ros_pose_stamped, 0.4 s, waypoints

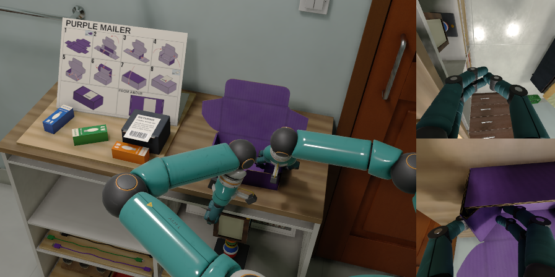R 668 91 43, 54 -8 -84, 22 98 4, 42, tips 0 -27 146, 12 38 147, -12 26 147. L 477 284 21, -3 26 -97, -96 27 10, 0, tips 0 4 145, 12 -4 147, -12 -4 146. Base. Camera -350 329 995, 76 -2 -64, 0 -100 4
right_pose: {position: {x: 0.6683, y: 0.0915, z: 0.0427}, orientation: {x: 0.111, y: 0.952, z: -0.010, w: 0.283}}
right_gripper: {position: 0.0419}
right_thumb: {thumb_x: 0.0000, thumb_y: -0.0270, thumb_z: 0.1456}
right_index: {index_x: 0.0115, index_y: 0.0382, index_z: 0.1469}
right_middle: {middle_x: -0.0115, middle_y: 0.0257, middle_z: 0.1470}
left_pose: {position: {x: 0.4767, y: 0.2835, z: 0.0211}, orientation: {x: -0.592, y: 0.795, z: 0.114, w: 0.067}}
left_gripper: {position: 0.0000}
left_thumb: {thumb_x: 0.0000, thumb_y: 0.0044, thumb_z: 0.1448}
left_index: {index_x: 0.0115, index_y: -0.0041, index_z: 0.1466}
left_middle: {middle_x: -0.0115, middle_y: -0.0044, middle_z: 0.1464}
base: {forward: 0.0000, left: 0.0000, turn_left: 0.000}

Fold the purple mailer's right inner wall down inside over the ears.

right_pose: {position: {x: 0.6388, y: 0.0946, z: 0.1085}, orientation: {x: 0.111, y: 0.952, z: -0.010, w: 0.284}}
right_gripper: {position: 0.0246}
right_thumb: {thumb_x: 0.0000, thumb_y: -0.0276, thumb_z: 0.1453}
right_index: {index_x: 0.0115, index_y: 0.0340, index_z: 0.1468}
right_middle: {middle_x: -0.0115, middle_y: 0.0257, middle_z: 0.1467}
left_pose: {position: {x: 0.4766, y: 0.2832, z: 0.0215}, orientation: {x: -0.592, y: 0.795, z: 0.113, w: 0.068}}
left_thumb: {thumb_x: 0.0000, thumb_y: 0.0036, thumb_z: 0.1447}
left_index: {index_x: 0.0115, index_y: -0.0012, index_z: 0.1454}
left_middle: {middle_x: -0.0115, middle_y: -0.0022, middle_z: 0.1453}
